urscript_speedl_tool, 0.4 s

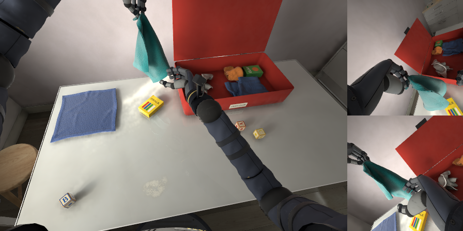R -26 410 475, -88 22 42, 42 -6 90, 42, tips 15 19 124, 21 75 125, 4 75 125, -13 76 122, -27 79 109. L -117 244 596, 11 98 16, -59 20 -78, 0, tips 16 -44 122, 22 -60 126, 4 -53 123, -13 -52 122, -28 -54 109. Base. Head 0 54. Camera 666, 0 81 59, 100 0 0

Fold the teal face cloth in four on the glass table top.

speedl(in_tool([0.034, 0.013, 0.100, -0.10, 0.28, 0.14]), a=5) # right
rq_move(144) # right
set_thumb([0.000, 0.000, 0.000]) # right
set_index([0.000, 0.000, 0.000]) # right
set_middle([0.000, 0.000, 0.000]) # right
set_ring([0.000, 0.000, 0.000]) # right
set_little([0.000, 0.000, 0.000]) # right
speedl(in_tool([0.000, 0.000, 0.000, 0.00, 0.00, 0.00]), a=5) # left
rq_move(255) # left
set_thumb([0.000, 0.000, 0.000]) # left
set_index([0.000, 0.000, 0.000]) # left
set_middle([0.000, 0.000, 0.000]) # left
set_ring([0.000, 0.000, 0.000]) # left
set_little([0.000, 0.000, 0.000]) # left
set_base([0.000, 0.000, 0.000])
set_head([0.00, 0.00])
